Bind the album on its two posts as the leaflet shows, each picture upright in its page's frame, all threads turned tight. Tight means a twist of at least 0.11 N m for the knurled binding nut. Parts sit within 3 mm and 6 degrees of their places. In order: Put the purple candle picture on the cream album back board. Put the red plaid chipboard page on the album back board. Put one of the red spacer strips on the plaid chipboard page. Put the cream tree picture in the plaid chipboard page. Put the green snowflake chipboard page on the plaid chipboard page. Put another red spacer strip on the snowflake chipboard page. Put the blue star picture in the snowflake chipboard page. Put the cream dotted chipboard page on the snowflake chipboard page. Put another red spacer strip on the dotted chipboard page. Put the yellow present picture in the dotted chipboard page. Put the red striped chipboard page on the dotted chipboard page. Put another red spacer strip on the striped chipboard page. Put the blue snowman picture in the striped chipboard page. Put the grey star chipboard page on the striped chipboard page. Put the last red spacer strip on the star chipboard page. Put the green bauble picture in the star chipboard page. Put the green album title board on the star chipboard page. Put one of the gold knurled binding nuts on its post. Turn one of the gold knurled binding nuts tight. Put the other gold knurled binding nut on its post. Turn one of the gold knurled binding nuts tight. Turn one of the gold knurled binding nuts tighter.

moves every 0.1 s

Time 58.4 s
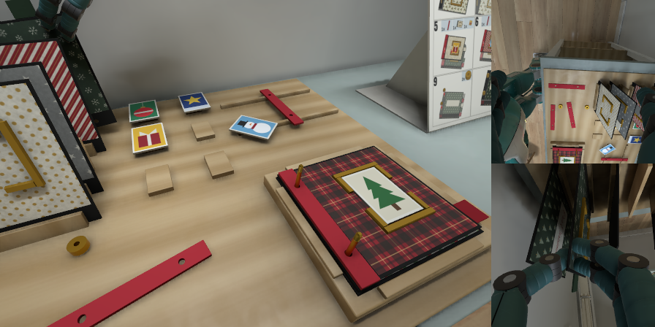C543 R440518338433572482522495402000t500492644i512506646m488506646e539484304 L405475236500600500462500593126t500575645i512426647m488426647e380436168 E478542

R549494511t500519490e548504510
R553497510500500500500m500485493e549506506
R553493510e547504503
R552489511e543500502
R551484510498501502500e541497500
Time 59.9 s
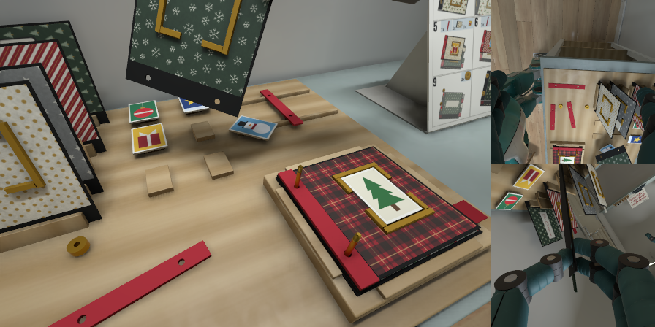C542 R507503323407533486495449414000t500493644i512506646m488506647e618499283 L404474239500600500462500592126t500575645i512426647m488426647e379435171 E478542

R533511464481513513500e537518438
R535514465482513514500e531520431
R536516466482514514500
R538519467481513513500
R540520467481513513500
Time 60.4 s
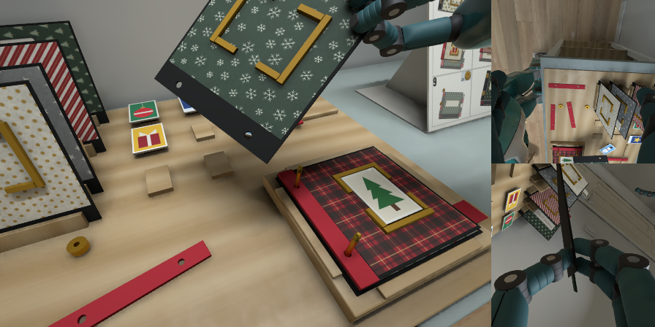C542 R527510305400507505492421440000t500493644i512506646m488506647e634509245 L404474239500600500462500592126t500575645i512426647m488426647e379435171 E478542

R541522468482513513500e500513416
R541523470482513512500e492508420
R540526472483512512500e480511422
R538529474484512512500m500483490e474509432
R532533478485511511500e469511447
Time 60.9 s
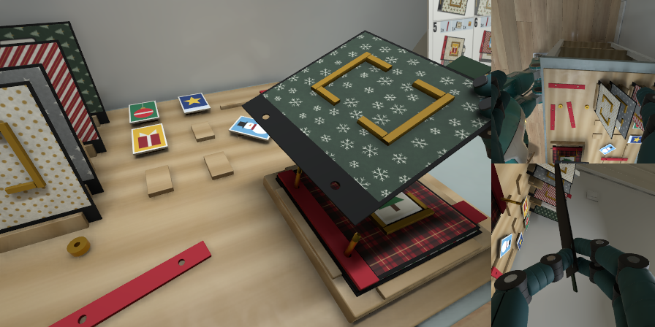C542 R549523290405490530500405470000t500493644i512506646m488506647e628514202 L404474239500600500462500592126t500575645i512426647m488426647e379435171 E478542

R524532484487508509500e470512461
R514528490491505506500e480509480
R506522495495503503500e489506493
R501511499e495504499
Re500501502
